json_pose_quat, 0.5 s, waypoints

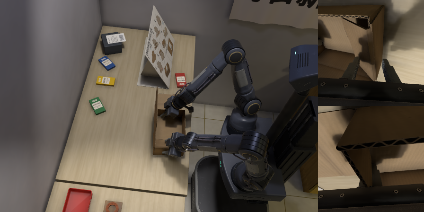R 497 -178 18, 50 -1 -87, 1 100 -1, 2. L 475 46 69, 44 -31 -84, 15 95 -27, 50. Base. Camera 558 813 1485, -2 -58 -81, -100 -5 6
{"right": {"position": [0.497, -0.178, 0.018], "rotation": [0.259, 0.002, 0.966, -0.003], "gripper": 0.002}, "left": {"position": [0.475, 0.046, 0.069], "rotation": [0.236, 0.039, 0.959, -0.150], "gripper": 0.050}, "base": [0.000, 0.000, 0.000]}

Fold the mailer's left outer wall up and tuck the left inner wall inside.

{"right": {"position": [0.497, -0.177, 0.012], "rotation": [0.257, -0.008, 0.966, -0.001], "gripper": 0.000}, "left": {"position": [0.470, 0.044, 0.043], "rotation": [0.243, -0.002, 0.970, 0.010], "gripper": 0.010}, "base": [0.000, 0.000, 0.001]}
